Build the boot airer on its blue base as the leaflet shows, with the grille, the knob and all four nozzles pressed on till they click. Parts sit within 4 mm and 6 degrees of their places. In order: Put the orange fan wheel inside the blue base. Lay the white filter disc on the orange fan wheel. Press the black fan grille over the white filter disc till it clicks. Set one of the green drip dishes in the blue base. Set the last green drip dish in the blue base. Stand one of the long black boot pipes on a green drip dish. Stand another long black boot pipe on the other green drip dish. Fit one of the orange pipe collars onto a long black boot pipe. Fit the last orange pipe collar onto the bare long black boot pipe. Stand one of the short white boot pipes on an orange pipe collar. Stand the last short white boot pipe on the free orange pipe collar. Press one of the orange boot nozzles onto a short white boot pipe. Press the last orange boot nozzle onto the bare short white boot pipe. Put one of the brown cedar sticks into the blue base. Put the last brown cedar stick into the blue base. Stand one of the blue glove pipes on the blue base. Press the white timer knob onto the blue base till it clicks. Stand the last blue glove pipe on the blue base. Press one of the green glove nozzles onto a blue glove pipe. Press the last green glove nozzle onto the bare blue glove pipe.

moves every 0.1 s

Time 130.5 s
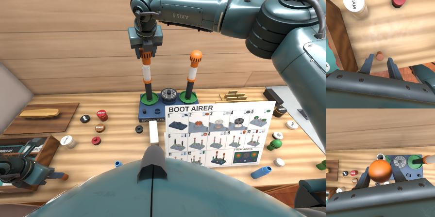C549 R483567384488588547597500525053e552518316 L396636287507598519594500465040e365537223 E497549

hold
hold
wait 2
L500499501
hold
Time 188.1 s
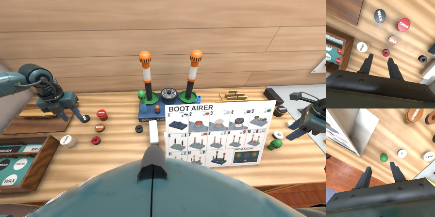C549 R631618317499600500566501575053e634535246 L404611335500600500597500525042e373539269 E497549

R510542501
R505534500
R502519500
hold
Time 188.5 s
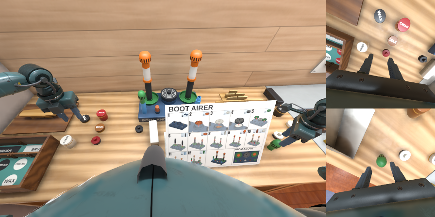C549 R633630317499600500566501575053e633539251 L404611335500600500597500525042e372539269 E497549

hold
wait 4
R499499501
hold
hold
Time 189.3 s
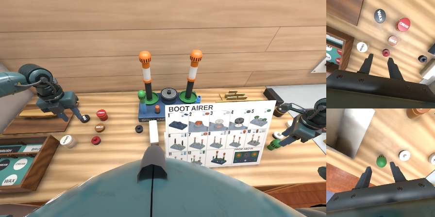C549 R633629317499600500566500575053e633539251 L404611335500600500597500525042e373539269 E497549

hold
R501510500
R501521500
R501528500
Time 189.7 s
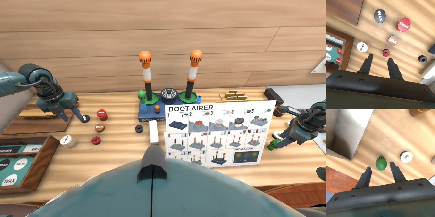C549 R633635317499600500566501575053e633540252 L404611335500600500597500525042e373539269 E497549

R501529500e497509512
R500525500e497506512
R500520500500500499460
R500511500500500499460
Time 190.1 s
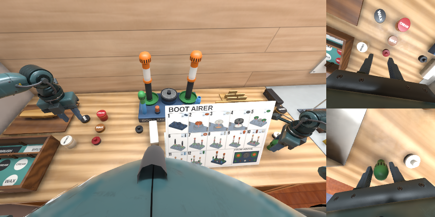C549 R633646317500600500566500575044e632545258 L404612335500600500597500525042e373539269 E497549

R500504500500500500460
R501501500501500500461
hold
hold
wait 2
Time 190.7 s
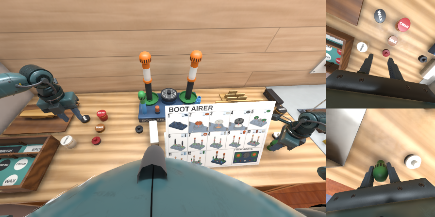C549 R633646317500600500566500575035e632545258 L404612335500600500597500525042e373539269 E497549

hold
R500482499500500500505
R499462499
R497450500500501500500
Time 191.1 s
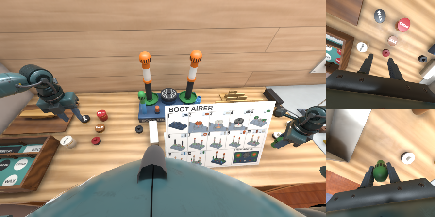C549 R633636317500600501566499575035e633542254 L404612335500600500597500525042e373539269 E497549

R496447499499502500500
R494447499499502500500
R491446499499503500500
R487447499500504500500
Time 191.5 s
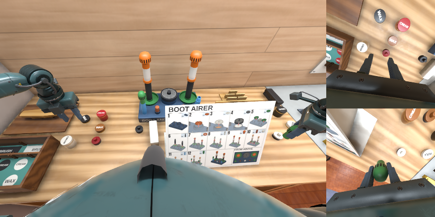C549 R629612317501600500569499572035e634535246 L404612335500600500597500525042e373539269 E497549

R484448500500505501500
R481450501499507501500
R477452503499508500500
R472454505500509500500
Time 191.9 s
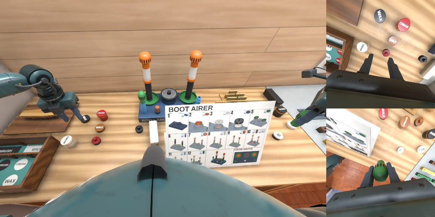C549 R620590318500600500577499564035e634533243 L404612335500600500597500525042e373539269 E497549

R468457507500510500500
R464462510499512500500
R460467513499513501500
R458472517500514501500
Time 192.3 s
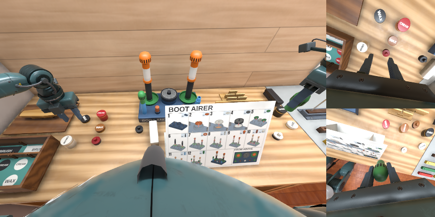C549 R604573323500600500587500548035e633536254 L404612335500600500597500525042e373539269 E497549

R456477521500515500500e489503545 Le499500500
R455484524499516500500
R454490526500516500500
R454497529500515500500
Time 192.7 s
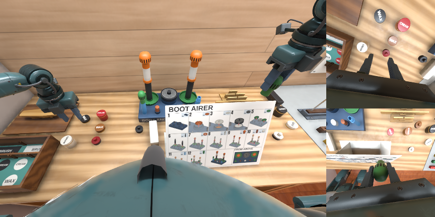C549 R584567334500600500596500527035e627537274 L404611335500600500597500525042e373539269 E497549

R455502531500515501500e475497544
R458508532500514501500e474494539
R460512533501514500500
R461518533501513500500
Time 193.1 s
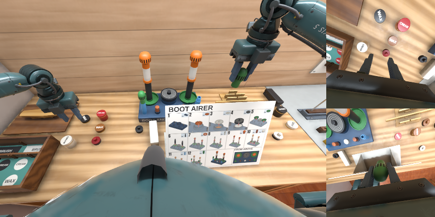C549 R565571348500600500600500505035e614536292 L404611335500600500597500525042e373539269 E497549

R463523534500512500500
R467529533500511500500
R471535530501509501500
R476541526501507501500
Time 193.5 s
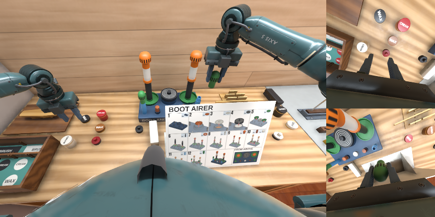C549 R551584362500600499600500490035e600540305 L404612335500600500597500525042e373539269 E497549

R482545522501506500500
R489542515501504500500
R496533507
R499520502
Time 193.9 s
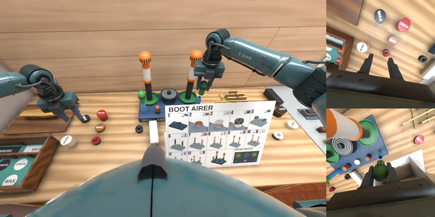C549 R547600367500600500599500485035e593547308 L404612335500600500597500525042e373539269 E497549

R501509501500501500500
hold
R500501500
hold
hold
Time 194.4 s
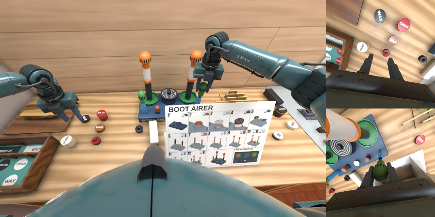C549 R547602367500600500599500484035e593548308 L404612335500600500597500525042e373539269 E497549

R501504503500499500490
R501509507
R501511506500500500500
R500510504
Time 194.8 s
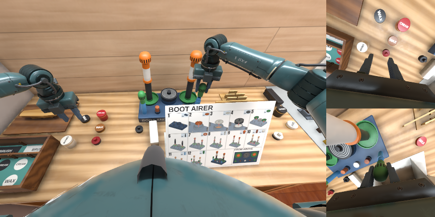C549 R547605369500600500599500485035e591549309 L404612335500600500597500525042e373539269 E497549

R500509502
R500509500
R500510500
R500511500
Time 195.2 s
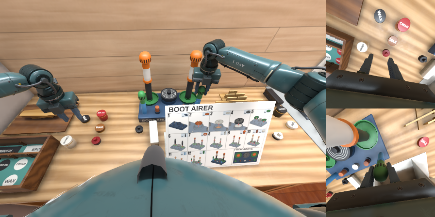C549 R547609370500600500599500485035e591551309 L404612335500600500597500525042e373539269 E497549

R500508500
hold
hold
R500509500
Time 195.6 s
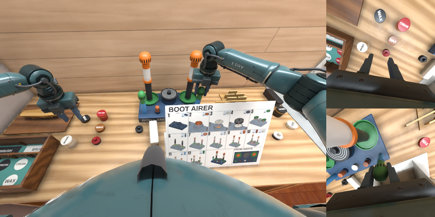C549 R547610370500600500599500485035e590551309 L404612335500600500597500525042e373539269 E497549

R500513500
R500515500
R500516500
R500520500
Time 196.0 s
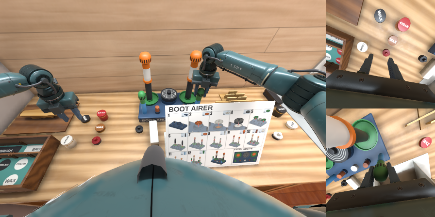C549 R547612371500600500599500485035e590553310 L404611336500600501597500525042e373539270 E497549

R500523500
R500519500
R501518500
R501510500
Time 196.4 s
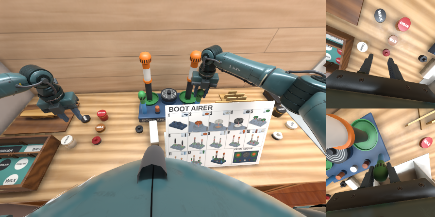C549 R547614371501600500599499485035e589553310 L404611336500600501597500525042e373539270 E497549

R501503499
R500501499
hold
hold
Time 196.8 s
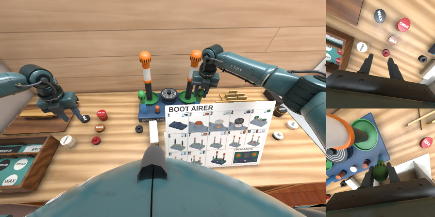C549 R547613370500600500599500485035e590553309 L404611335500600500597500525042e373539269 E497549

R500501500
R500501500499500500517
R500500500
R500499500
